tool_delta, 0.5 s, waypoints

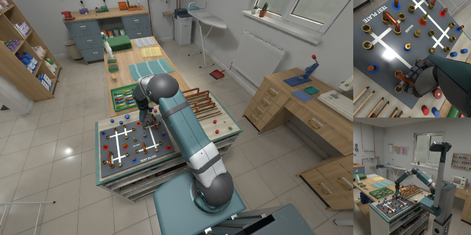R -161 725 546, 58 79 19, -73 61 -30, 25, tips 16 28 123, 24 68 126, 7 68 125. Base. Head -21 51. Camera 792, 0 78 62, 100 0 0

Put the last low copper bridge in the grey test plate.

R500492468500513518502t499498502i500500500m500500500 B500500500
